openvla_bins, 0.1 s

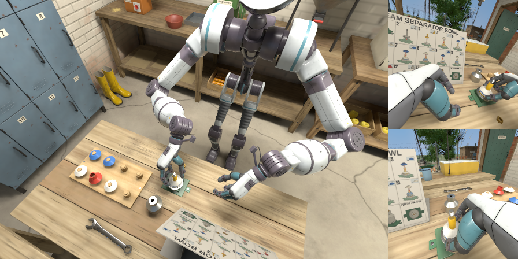R -93 230 885, 25 89 38, -85 39 -36, 35, tips 21 19 153, 22 94 155, 9 55 83. L 109 245 830, -65 19 73, 41 -72 56, 19, tips 21 -30 153, 22 -85 155, 9 -54 93. Base. Camera 899, 2 -61 -79

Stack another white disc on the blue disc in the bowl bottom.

128 128 128 128 128 128 42 129 127 128 128 129 128 128 128 128 128 128 128 128 128 128 41 128 128 128 128 128 128 128 128 128 128 128 128
